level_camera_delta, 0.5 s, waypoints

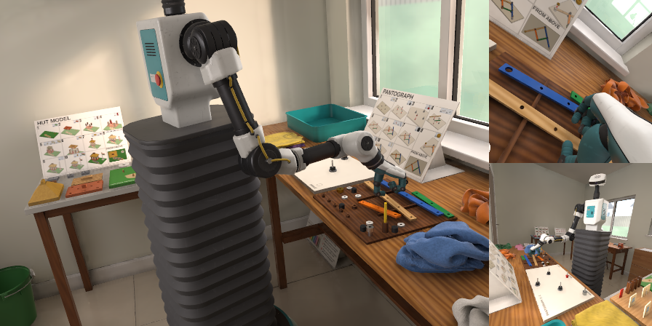R 391 594 1200, 0 100 0, 99 0 16, 17, tips 17 25 107, 17 70 108, 6 44 75, -10 40 67, -21 39 59. Base. Camera 634, -4 34 94, 99 12 0

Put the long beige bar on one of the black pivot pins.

R501528506501499500492t501505500i500493500m500500500r500500500l500500500
